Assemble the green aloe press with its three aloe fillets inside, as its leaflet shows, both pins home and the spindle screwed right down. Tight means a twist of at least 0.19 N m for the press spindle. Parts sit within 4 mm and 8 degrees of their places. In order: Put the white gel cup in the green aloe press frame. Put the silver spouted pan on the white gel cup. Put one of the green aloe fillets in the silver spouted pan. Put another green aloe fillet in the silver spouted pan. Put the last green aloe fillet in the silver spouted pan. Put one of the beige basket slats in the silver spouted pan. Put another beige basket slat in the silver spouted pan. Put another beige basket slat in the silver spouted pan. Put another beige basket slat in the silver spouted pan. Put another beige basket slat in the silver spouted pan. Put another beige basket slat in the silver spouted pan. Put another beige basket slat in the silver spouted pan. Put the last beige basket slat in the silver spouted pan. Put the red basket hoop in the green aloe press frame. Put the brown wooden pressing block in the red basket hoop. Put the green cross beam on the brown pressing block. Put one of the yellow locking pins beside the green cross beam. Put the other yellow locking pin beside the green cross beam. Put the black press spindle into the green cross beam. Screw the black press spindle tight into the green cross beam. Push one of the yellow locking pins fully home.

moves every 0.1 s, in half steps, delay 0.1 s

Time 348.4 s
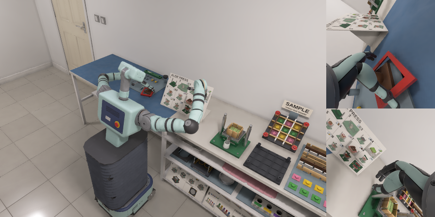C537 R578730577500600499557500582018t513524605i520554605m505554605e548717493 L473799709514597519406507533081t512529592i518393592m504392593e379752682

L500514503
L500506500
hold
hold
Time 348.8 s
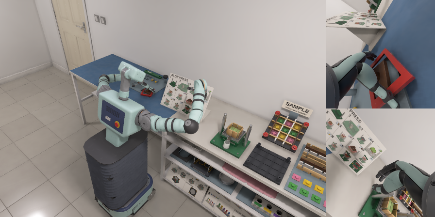C537 R578730577500600499557500582018t513524605i520554605m505554605e548717493 L474803709514597519406507533081t512529592i518393592m504392593e380754682

Lt500498501i500501501m500502502
Lt500492505i500507505m500508506
Lt500488508i500511508m500512509
Li500511508m500512508
Lt501501500i500504503m500510505
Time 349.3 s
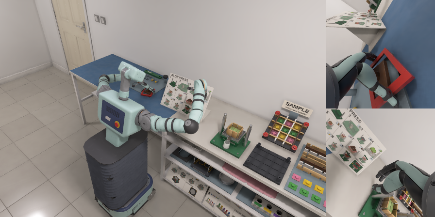C537 R578730577500600499557500582018t513524605i520554605m505554605e548717493 L474803709514597519406507533081t512523596i518398596m504399599e380754682

Lt501503497i500500499m500500498
Lt500498500i500501499
Lt500492504i500502500m500498498
Li500502501m500502500
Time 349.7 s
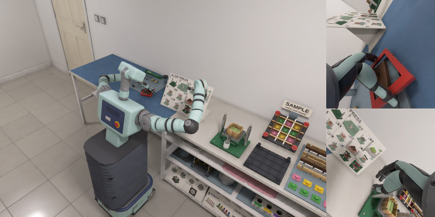C537 R578730577500600499557500582018t513524605i520554605m505554605e548717493 L474803709514597519406507533081t513525595i518401598m503401600e380754682

Lt500492504i500505503m500506503
Li500506503m500507503
hold
Lt500493503i500506503
hold
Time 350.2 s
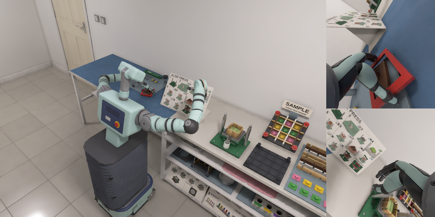C537 R578730577500600500557500582018t513524605i520554605m505554605e548717493 L474803709514597519406507533081t513521597i518401598m503402601e380754682

hold
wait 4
L499494499
L497490500
L500480503
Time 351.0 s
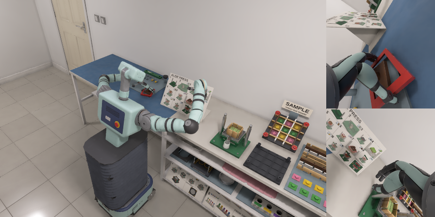C537 R578730577500600499557500582018t513524605i520554605m505554605e548717493 L474802709514597519406507533081t513520598i518401598m503402601e380754682

L500470506
L502460507
L503454508t498495502m500506502
L502454507
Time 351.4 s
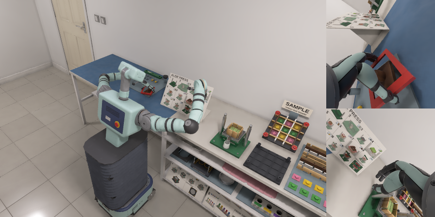C537 R578730577500600499557500582018t513524605i520554605m505554605e548717493 L474797711514597519406507533081t513520598i518401598m503402601e381751682

L500456506
L499466501
L499476499
L499486499
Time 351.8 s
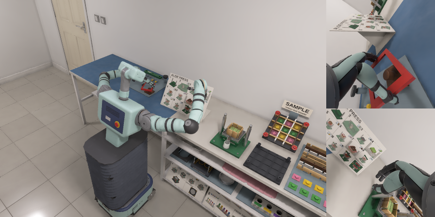C537 R578730577500600499557500582018t513524605i520554605m505554605e548717493 L475789712514597519406507533081t512520598i518401598m503402601e382748683

hold
hold
L507482493
L516462485499502501500
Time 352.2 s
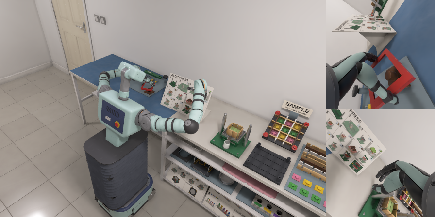C537 R578730577500600499557500582018t513524605i520554605m505554605e548717493 L475787712514597519406507533081t512520598i518401598m503402601e382747683

L529440477
L540424471499502501500
L546416466499504501500e546460509
L549414464496504502500
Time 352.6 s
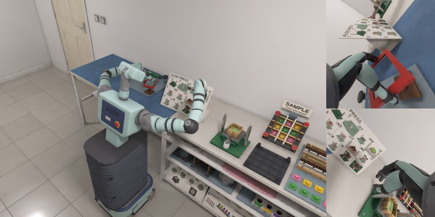C537 R578730577500600499557500582018t513524605i520554605m505554605e548717493 L481776708513597518406506534081t512520598i518401599m503402601e387742684

L550416462
L553418459497502500500
L553420459499504501500
L556422459497504503500
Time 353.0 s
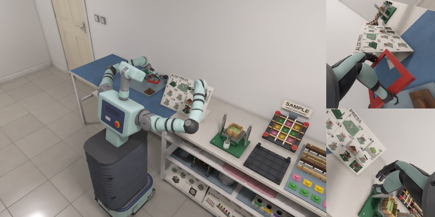C537 R578730577500600499557501582018t513524605i520554605m505554605e548717493 L493758699512598516407506536081t512520598i518401599m503402601e398733685

L557426457497504503500
L557428457497504500500
L557428457497504500500
L555432458t501495502i499505502
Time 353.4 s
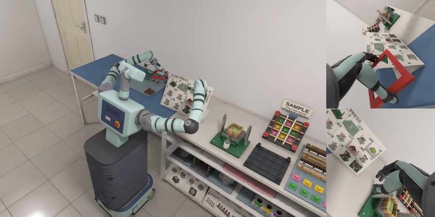C537 R578730577500600499557501582018t513524605i520554605m505554605e548717493 L506742690510599513408505539081t512520598i518402599m503402601e413724683

L542446465500502500500
L527462476
L511480491
hold
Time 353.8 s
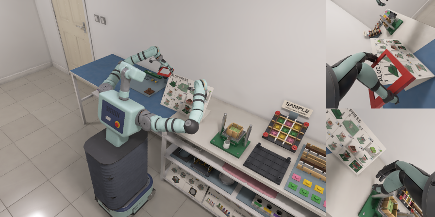C537 R578730577500600500557500582018t513524605i520554605m505554605e548717493 L516731682510599512409504541081t513520598i518401599m503402601e425717678

Lt498495502m501506502
L496498499
L497496497500500500500
B501495499
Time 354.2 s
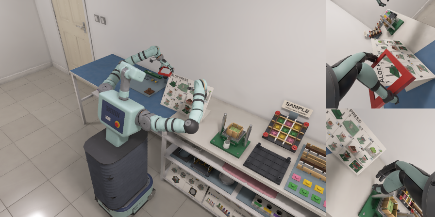C537 R578730577500600499557500582018t513524605i520554605m505554605e548717493 L516730682510599512409504541081t513520598i518401598m504402601e426717678

B503487497
B505478495
B507470494
B509461492
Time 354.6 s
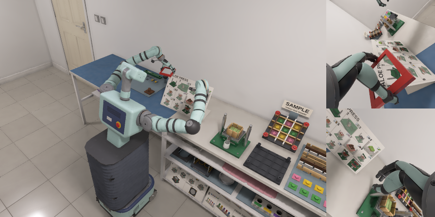C537 R582729574500600499558500581018t513524605i520554605m505554605e552717489 L521730680511599512409505542081t512520598i518401599m504402602e432717675

B511453490
B512447488
B513443487
B514438486
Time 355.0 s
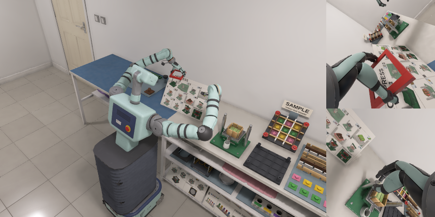C537 R602730560500600499561501580018t513524605i520554605m505554605e569717476 L543730667511599512410504544081t512520598i518401599m504402602e454717666

B515435486
B515434486
B515434485
B514435486
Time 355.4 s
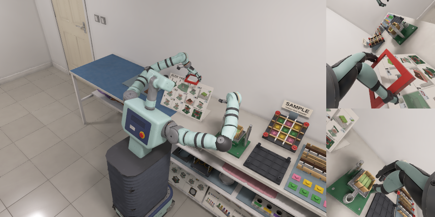C537 R628730539500600499564500577018t513524605i520554605m505554605e591717457 L574730649511599511412504548081t512520598i518401599m504402602e484717651

B514437487
B513441487
L494498501 B512446488
B511453489
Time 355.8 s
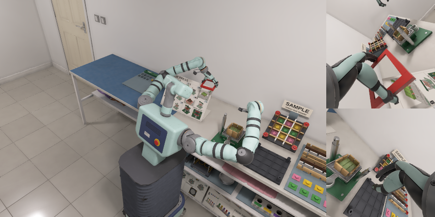C537 R652730517500600500567500574018t513524605i520554605m505554605e612717437 L604730629511599511415504552081t512520598i518401599m504402602e513717636

B509460491
B507467493
B506476495
B504485497
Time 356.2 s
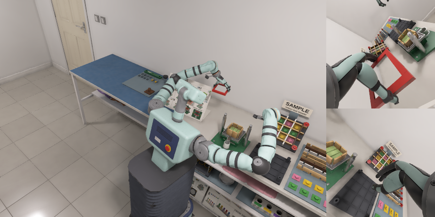C537 R668730502500600500569501572018t513524605i520554605m505554605e625717424 L622730616511599511416504554081t512520598i518401599m504402602e532717625

hold
hold
hold
hold
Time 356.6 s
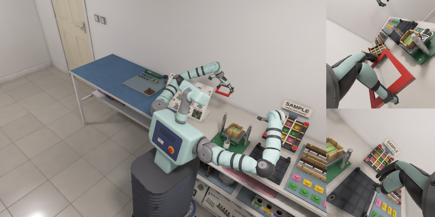C537 R671730499500600499570500572018t513524605i520554605m505554605e628717421 L626730613512599510416504555081t512520598i518401599m504402602e536717623

Li501505502m500506501
hold
hold
hold
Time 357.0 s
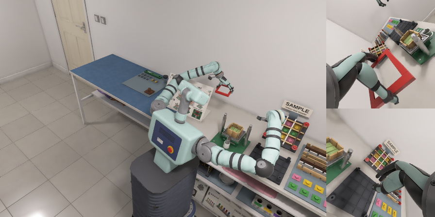C537 R671730499500600500569500572018t513524605i520554605m505554605e628717421 L626730613512599510416504555081t512520598i518402598m504402601e536717622

hold
R496496499 L506500483
L520506463
L536512438
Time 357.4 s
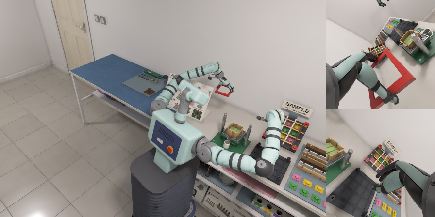C537 R671730499500600499569500572018t513524605i520554605m505554605e628717421 L626730612512599510416504555081t512520598i519402598m504402601e537717622

L547516421499502502500
L551518411
L549518410
L545524410498502499500
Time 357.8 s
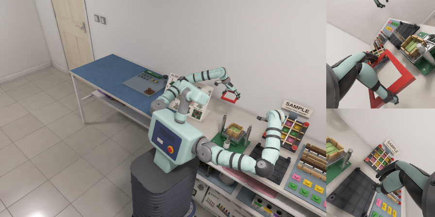C537 R671730499500600499569500572018t513524605i520554605m505554605e628717421 L636735595510599510417503555081t512520598i519402598m504402601e546717616

L537532410498504499500
L526542409499504502500
L515548412498504503500e529516471
L501558417496506502500e525522480
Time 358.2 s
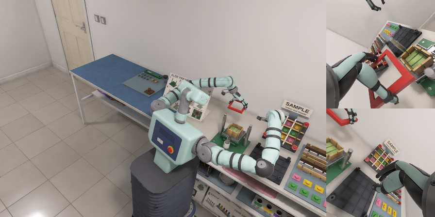C537 R671730499500600499569500572018t513524605i520554605m505554605e628717421 L645742575509599509418503557081t512520598i519402598m504402601e556720607

L489566421495508504500e518532488
L481570435495508504500
L477572451497508505500
L483562472
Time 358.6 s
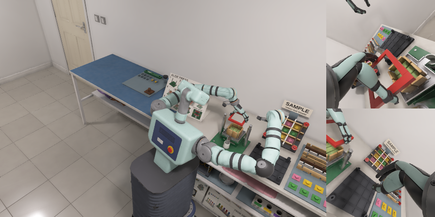C537 R671730499500600500569500572018t513524605i520554605m505554605e628716421 L644757558506600506421501561081t512520598i519402598m504402601e559725604

L490546489
L495522497
Lt500495502i499505503
L496496499
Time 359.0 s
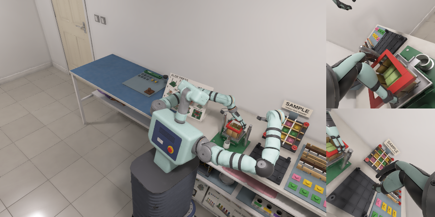C537 R671730499500600499569501572018t513524605i520554605m505554605e628717421 L642768554505600505422501563081t512520598i519402598m504402601e560731605

hold
hold
L500500500498500499500
L501506498
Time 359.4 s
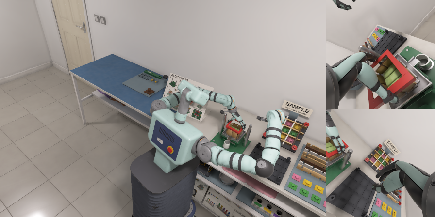C537 R671730499500600500569500572018t513524605i520554605m505554605e628717421 L641768554505600505422501563081t513520598i518401599m504402601e559731605

L498508499
L497508501
L497508501
L496508499
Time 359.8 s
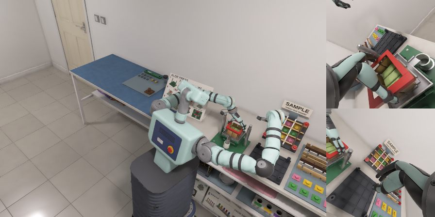C537 R671730499500600500569500572018t513524605i520554605m505554605e628717421 L642770554505600505422501563081t513520598i518401599m504402601e560733605

L496508499
L497508501
L497508501
L497506501
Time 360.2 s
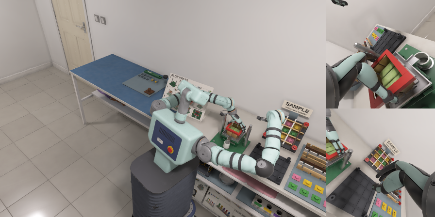C537 R671730499500600500569500572018t513524605i520554605m505554605e628717421 L642773554505600505422501563081t513520598i518401599m504402601e560735605

hold
hold
Lt498496502i500504501m500505501
Lt500499501i500501501m500502501
Lt500501500i500499500m500499500
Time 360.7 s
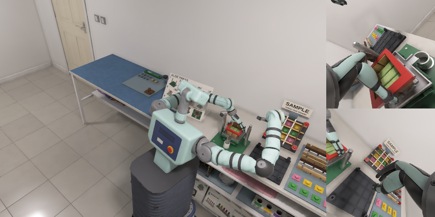C537 R671730499500600500569500572018t513524605i520554605m505554605e628717421 L642774554506600504422502563081t512520598i518401599m504402601e560735605

Lt500501499i500499499m500499499
Lt500501498i500499498m500498498
Lt501502498i500498498m500498498
Lt498505496i500494495m500494495
Lt500505496i500496497
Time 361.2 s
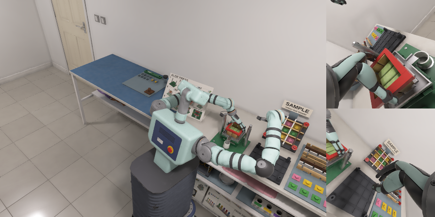C537 R671730499500600500569500572018t513524605i520554605m505554605e628717421 L642774554505600504422501563081t513522596i518398597m504399599e560735605

Lt500503498i500498498m500497497
Lt501500500i500501500
Li500501501
Lt500499501i500501501
L496494499
L496476499
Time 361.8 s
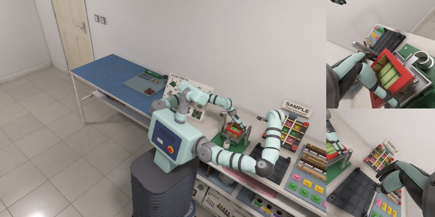C537 R671730499500600500569500572018t513524605i520554605m505554605e628717421 L642774554505600505422501563081t513526594i518395594m504395595e560735605

L497456501
L497440501
L496428499
L496416499
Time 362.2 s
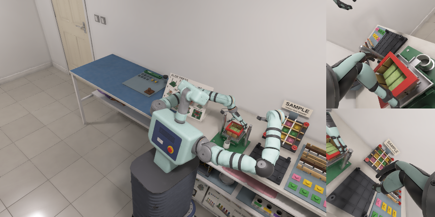C537 R671730499500600500569500572018t513524605i520554605m505554605e628717421 L642766554505600505422501562081t513526594i518396595m504395595e560731605

L492414505
L472428520500494500500
L452452540500484500500e459464538
L445480548500474500500e448474547
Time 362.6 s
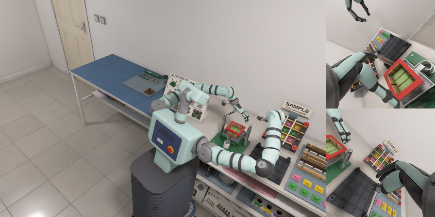C537 R671730499500600500569500572018t513524605i520554605m505554605e628717421 L640750556505600505421501561081t513526594i518396595m504395595e558721605

L444504549499468502500e447482544
L440518552499464502500
L433526554499464502500
L433532554499464502500
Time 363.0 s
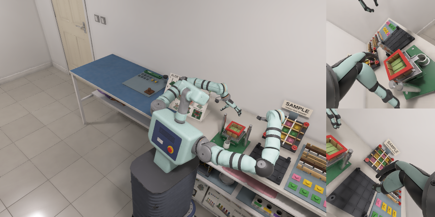C537 R671730499500600500569500572018t513524605i520554605m505554605e628717421 L628749567504600505409502541081t513526594i518396595m504395595e545716616

L439532553499464502500
L437534557499466502500
L433538559499470502500
L430540559499476502500
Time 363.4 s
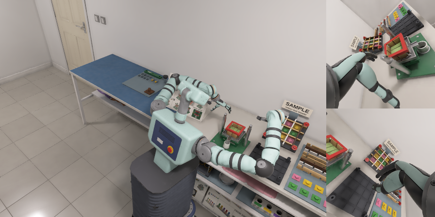C537 R671730499500600500569500572018t513524605i520554605m505554605e628717421 L614757580503600505401502515081t513526594i518396595m504395595e530716625

L430542559501478503500
L445534548501482503500
L463522531499488502500
L480510516
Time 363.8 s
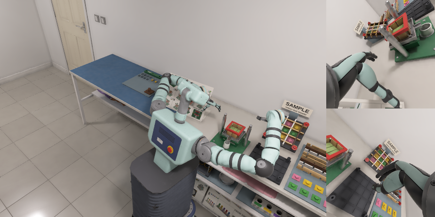C537 R671730499500600500569500572018t513524605i520554605m505554605e628717421 L601766592501600505400501498081t513526594i518396595m504395595e515719631

L492502505502498501500
hold
hold
L498496499 B500499499
